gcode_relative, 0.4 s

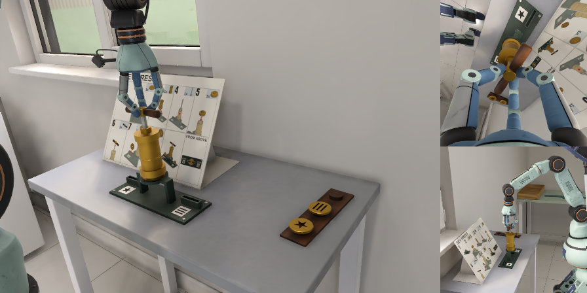R 446 112 244, 0 0 -100, 99 -16 0, 13, tips 0 -23 147, 9 5 146, -9 5 146. Base. Camera -165 -443 470, 79 47 -39, 48 -88 -8

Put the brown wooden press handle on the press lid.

G91 G1 X-2.8 Y0.2 Z9.0 A0.0 B0.0 C0.0 S27.9
M100 (thumb) 0.0 -17.3 3.1
M100 (index) 16.2 11.9 4.1
M100 (middle) -16.4 11.9 4.1
